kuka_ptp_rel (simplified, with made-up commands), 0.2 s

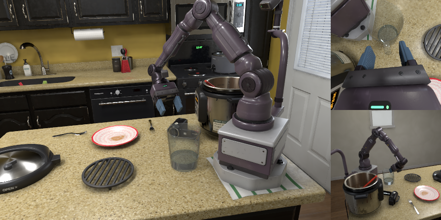R joints 15 38 17 106 13 79 24, 288 56 1107, -65 36 -67, 48 88 0, 60. Camera -214 749 1420, 57 -75 -35, -80 -59 -4

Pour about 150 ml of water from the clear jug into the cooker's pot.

PTP_REL {A1 -0.71, A2 0.87, A3 -0.59, A4 2.31, A5 -0.56, A6 -6.36, A7 -0.38}
GRIP(62.7)
